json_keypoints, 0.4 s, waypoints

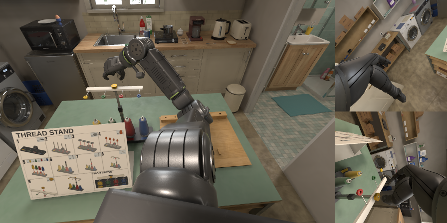R 386 -616 386, 33 -40 -85, 90 42 15, 26, tips 12 12 104, 12 65 105, 5 36 62, -8 34 55, -18 33 50. L 447 157 581, 0 0 -100, -100 0 0, 81, tips 13 10 103, 18 -89 104, 3 -90 105, -11 -90 102, -24 -88 86. Base. Head -80 42. Camera 67 -84 725, 13 -73 -67, -98 -17 0
{"right": {"points": [345.7, -567.9, 488.3, 365.1, -626.0, 382.6, 406.2, -607.0, 389.5], "thumb": [12.2, 12.5, 104.4], "index": [12.3, 65.4, 105.0], "middle": [5.1, 36.3, 62.2], "ring": [-8.4, 33.7, 55.4], "little": [-18.0, 32.7, 50.2]}, "left": {"points": [447.0, 157.3, 701.3, 396.5, 157.4, 581.3, 497.1, 157.5, 581.2], "thumb": [12.7, 10.3, 103.3], "index": [17.7, -89.0, 104.3], "middle": [3.3, -89.5, 105.2], "ring": [-10.5, -90.1, 102.1], "little": [-23.7, -87.9, 85.7]}, "base": [0.0, 0.0, 0.000], "head": [-1.397, 0.734]}

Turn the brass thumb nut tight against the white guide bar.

{"done": true}
